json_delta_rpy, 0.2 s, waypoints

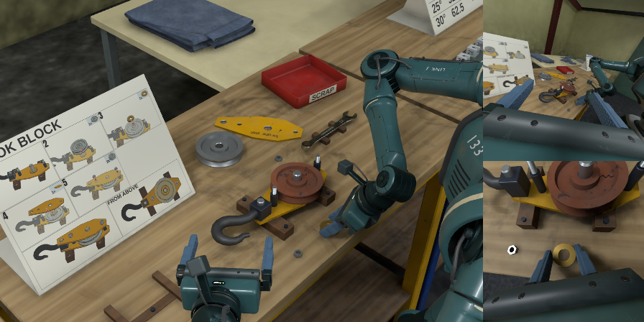R 362 -34 16, 58 -6 -81, -8 -100 1, 43. L 437 319 261, 28 -96 -7, -95 -29 7, 110. Base. Camera 140 946 996, 31 -71 -63, -91 -40 0

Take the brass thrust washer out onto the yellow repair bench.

{"right": {"position": {"x": -0.9, "y": -0.3, "z": -1.0}, "rotation": {"roll": -0.7, "pitch": 0.2, "yaw": 0.0}, "grip": 0.54}, "left": {"position": {"x": 0.5, "y": 0.1, "z": -0.3}}}
